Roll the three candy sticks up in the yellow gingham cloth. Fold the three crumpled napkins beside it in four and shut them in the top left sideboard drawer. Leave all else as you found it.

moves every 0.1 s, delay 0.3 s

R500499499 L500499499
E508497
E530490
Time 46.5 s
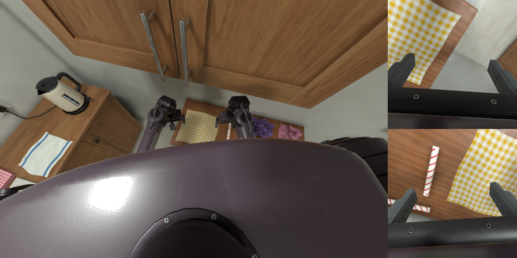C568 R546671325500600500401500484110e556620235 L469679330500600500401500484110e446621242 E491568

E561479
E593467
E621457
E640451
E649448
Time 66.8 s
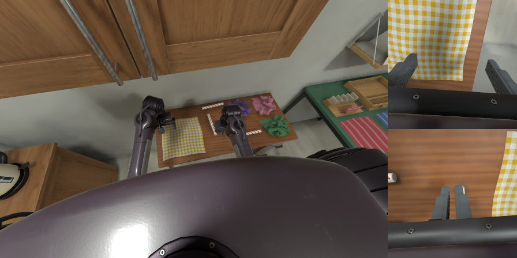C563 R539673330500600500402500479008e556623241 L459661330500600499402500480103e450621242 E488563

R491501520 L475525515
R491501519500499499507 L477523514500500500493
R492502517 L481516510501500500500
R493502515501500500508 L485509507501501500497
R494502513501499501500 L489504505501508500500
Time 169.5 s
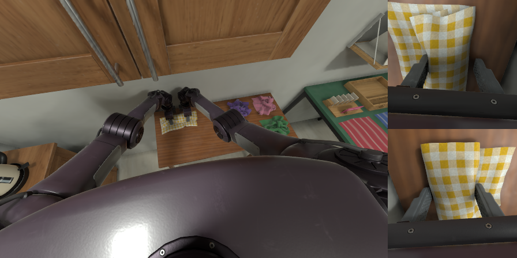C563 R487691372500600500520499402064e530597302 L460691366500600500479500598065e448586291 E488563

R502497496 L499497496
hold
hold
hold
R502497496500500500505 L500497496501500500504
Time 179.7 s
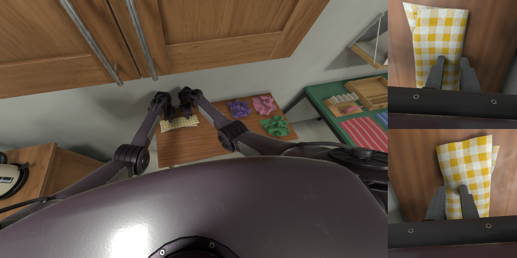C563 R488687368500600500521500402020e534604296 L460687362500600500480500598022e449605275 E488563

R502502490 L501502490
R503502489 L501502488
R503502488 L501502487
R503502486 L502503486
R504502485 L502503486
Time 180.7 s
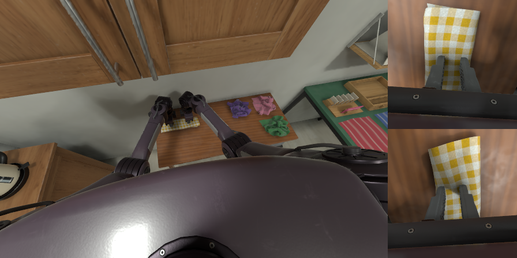C563 R490687359500600500520500402020e538611288 L462687354500600500480500598022e449612266 E488563

R505502478 L503503478
R505503477 L504503476
R505503478 L504503476
R504502485 L502503484499500500497
hold
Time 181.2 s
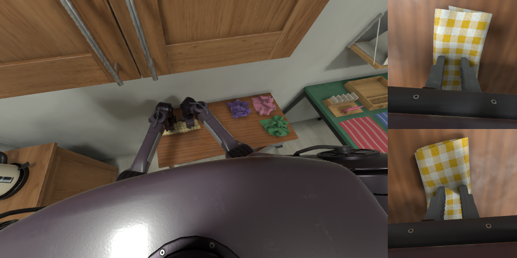C563 R492687350500600500520501402020e542617279 L464687344500600501480499598022e448617256 E488563

hold
hold
R501502498
hold
hold
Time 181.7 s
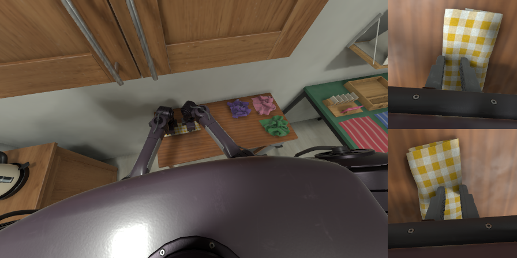C563 R493687346500600500521500402020e544619274 L465687340500600501480500598020e448619251 E488563

hold
R501497499 L499496498
R502492499 L498491497500500500503
R501488499 L498488498
R501488499 L498488498
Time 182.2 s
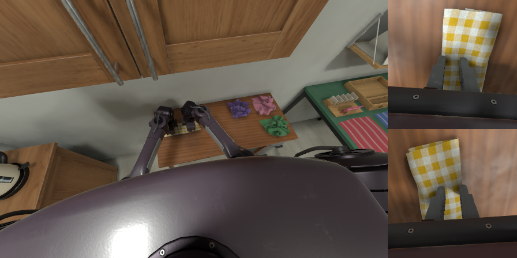C563 R493687345500600500520500402020e544619274 L465687339500600500480500598020e448619251 E488563

R502490499 L497489499
R503491500500500500506 L496492499499500500504
R506493501500502500500 L493496499
R511493503500505500510 L489497499500500500504
R518494504500506500500 L483498497
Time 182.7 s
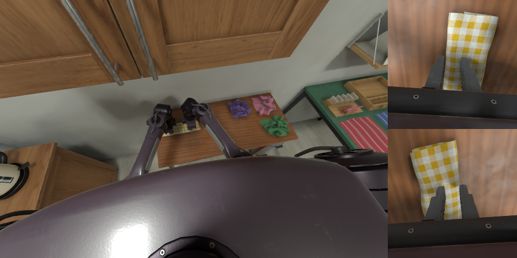C563 R494681345500600500520500402020e543619272 L463681339500600500479500598027e448620249 E488563

R524494506500506500505 L478498497500500501505
R530495508500506500500 L471498496
R535496509500505500505 L467498496500500500504
R540497510500505499500 L464499495
R539498511501505499500 L464499495
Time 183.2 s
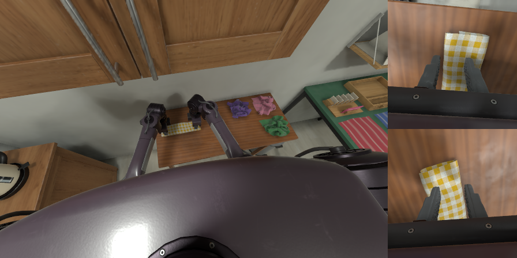C563 R503678348500600500511500401035e545620270 L454680338500600500480500598036e446620248 E488563

R525499506500503500500 L477500496
R508499501500501500500 L493500498
hold
hold
hold
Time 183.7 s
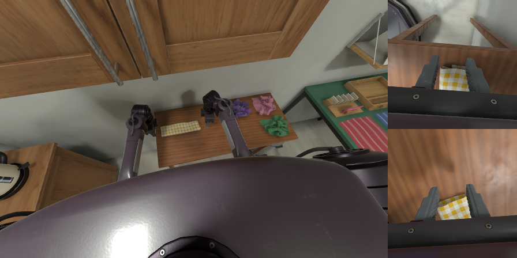C563 R520677353500600500504500400040e548620269 L438680336500600500480500598040e443621245 E488563

hold
hold
L501499499
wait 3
R502502501499499506504
R504506503499497512510
R504508504499496515500
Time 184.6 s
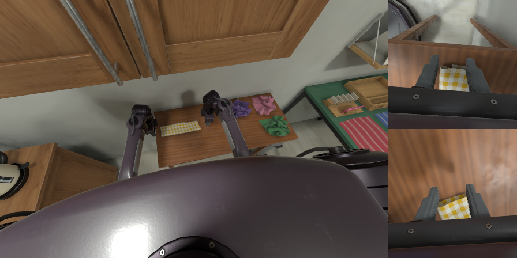C563 R520677353500600500503500400040e548620269 L439680336500600500479500598040e442621245 E488563

R504507504498497515514
R504507504498497514500 L500499499
R504507504499496514505
R504507503499496514500
R504507503498496514506
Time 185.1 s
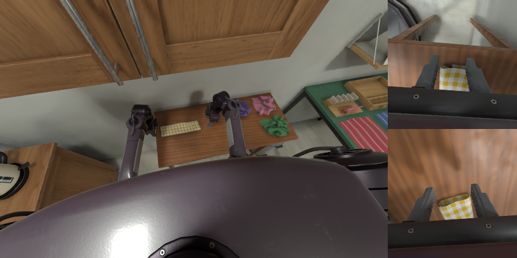C563 R522682356475597496510498400054e539619271 L439680336500600500479500598040e442621245 E488563

R505506504498497514500e506490526
R505506504499497514504
R505506504499496514500
R504505503499497513500
R503501501499498508500
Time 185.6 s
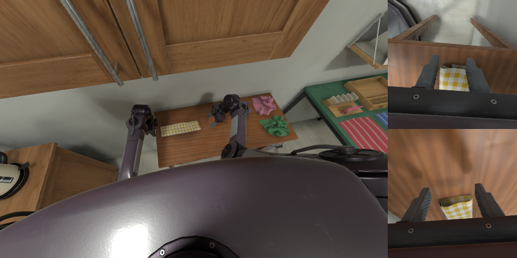C563 R524686358450586490517499401069e539614283 L439680336500600500479500598040e443621245 E488563

R501499499
hold
hold
hold
R503495494501503494496
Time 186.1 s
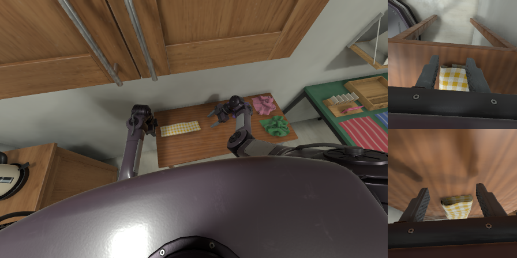C563 R525688359439578487521500402069e544611290 L439680336500600500479500598040e442621245 E488563

R506492490501505489500
R503493491501503492500
Re505501499
R500498499500500498494
R504496495500502493500
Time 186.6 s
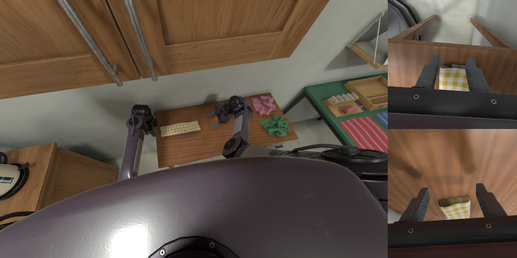C563 R527685357448585491516499401065e539614283 L439680336500600500479500598040e443621245 E488563

R507492489500505489495
R507488486501506487500
R507488486501505486496e502508479
R507489487501505485500e507508481
R509489489501505485494
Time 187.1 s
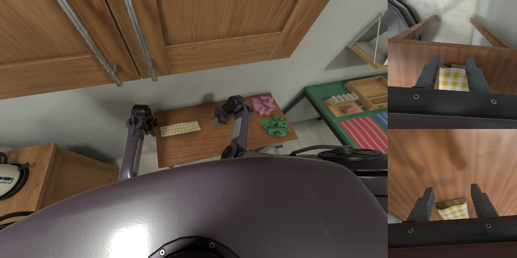C563 R529683354458591493511498401054e538616278 L439680336500600500479500598040e442621245 E488563

R508489488501505486500
R508488487501505486496
R508488487501505486500
R507489487501505487500
R505493492500503492500
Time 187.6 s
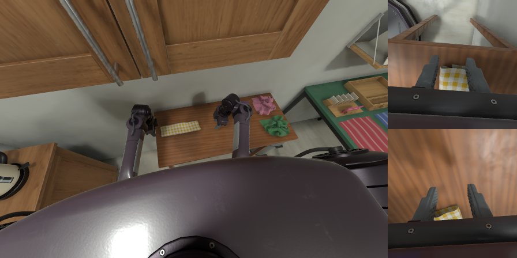C563 R534676347488599499499499400040e541621264 L439680336500600500479500598040e442621245 E488563

hold
hold
hold
hold
B500495500
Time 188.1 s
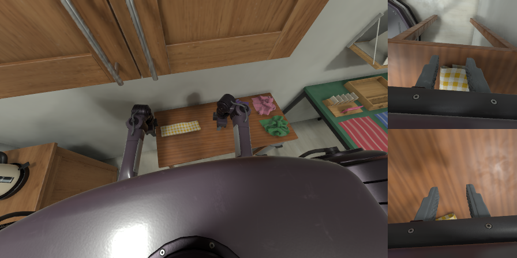C563 R536673344500600500495500400040e545622260 L439680336500600500479500598040e442621246 E488563

B499486500
B498476500
B498468500
R504500499 B498459500
B497452500
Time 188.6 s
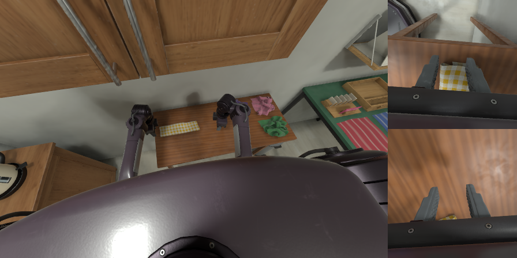C563 R537673344501600500495500400040e546622260 L440680336500600500479500598040e443621246 E488563

B497447500
B497443500
B497440500
B496439499
B496439499
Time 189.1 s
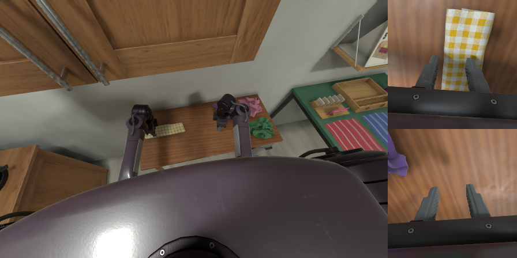C563 R536673344500600500495500400040e545622260 L439680336500600500479500598040e443621246 E488563

B496440500
B497443500
B497448500
B497455500
B498462500
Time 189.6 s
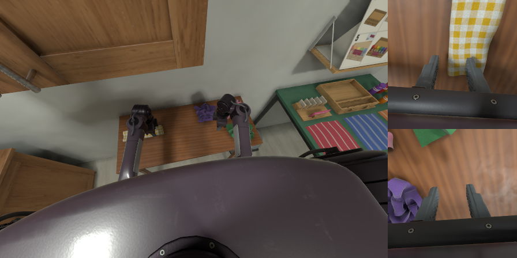C563 R536673344500600500495500400040e541622260 L438680336500600500479500598040e439621245 E488563

B499470500
B499479500
B499489500
hold
hold
